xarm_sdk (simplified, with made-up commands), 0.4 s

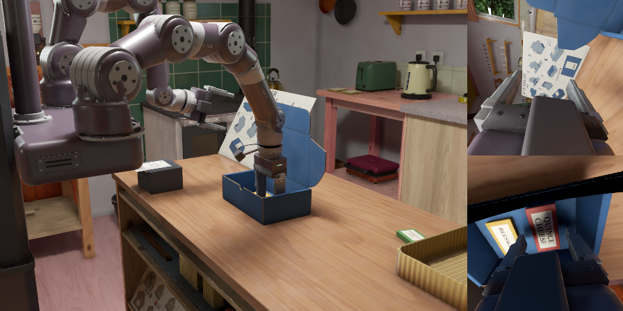R 529 -36 40, 1 0 -100, -2 -100 0, 82. L 527 216 245, 95 5 -30, -30 0 -95, 94. Base. Camera -184 -1110 516, 47 84 -26, 87 -49 -1
right.set_servo_cartesian([529.3, -36.0, 39.5, 179.9, -0.3, -1.4])
right.set_gripper_position(739)
left.set_servo_cartesian([527.1, 216.0, 244.6, -107.6, 0.9, -87.4])
left.set_gripper_position(850)
base.move(0.0, 0.0, 0.0)

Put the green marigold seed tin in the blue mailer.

right.set_servo_cartesian([523.0, -68.8, 104.9, 181.2, -3.9, -2.4])
left.set_servo_cartesian([526.4, 216.5, 244.8, -107.6, 1.0, -87.4])
